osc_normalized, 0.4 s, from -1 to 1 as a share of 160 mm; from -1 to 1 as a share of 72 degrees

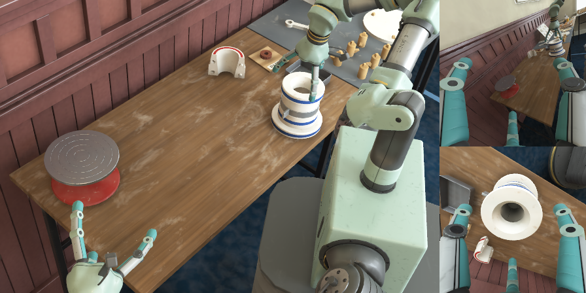R 193 -580 184, 10 -9 -99, 55 84 -2, 142, tips 0 -83 147, 71 41 147, -71 41 147. L 496 196 347, 15 -99 -7, -98 -16 10, 142, tips 0 82 147, 71 -41 147, -71 -41 147. Base. Camera 212 762 1231, 11 -69 -72, -97 -22 6

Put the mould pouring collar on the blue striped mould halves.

[0.402, 0.278, 0.193, -0.068, -0.049, -0.001, -1.00, 0.000, 0.000, 0.000, 0.000, 0.000, 0.000, 0.000, 0.000, 0.000, 0.002, 0.003, -0.001, 0.000, 0.000, 0.000, -1.00, 0.000, 0.000, 0.000, 0.000, 0.000, 0.000, 0.000, 0.000, 0.000, 0.000, 0.000, 0.000]
